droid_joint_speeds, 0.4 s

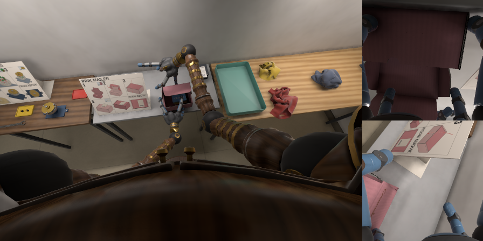R joints -18 28 7 73 40 -89 18, 724 115 255, 1 70 -71, 100 -4 -3, 139, tips 0 -80 179, 146 0 158, 0 79 179, -153 2 150. L joints -52 -10 7 76 -95 -46 70, 599 33 94, 98 5 -20, -18 66 -73, 190, tips 0 105 179, 107 0 178, 0 -105 179, -105 0 179. Torso joints 605. Base. Camera 92 -2 1044, 37 -2 -93, -6 -100 0

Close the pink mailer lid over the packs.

[0.00, 0.00, 0.00, 0.00, 0.00, 0.00, 0.00, 0.29, 0.000, 0.000, 0.000, 0.000, 0.000, 0.000, 0.000, 0.000, 0.000, 0.000, -0.003, 0.000, -0.12, 0.19, -0.01, -0.60, -0.80, -0.61, 0.73, 0.03, 0.000, 0.000, 0.000, -0.005, -0.001, 0.003, 0.000, 0.000, 0.000, 0.000, 0.000, 0.000, 0.000, 0.000, 0.000, 0.000]
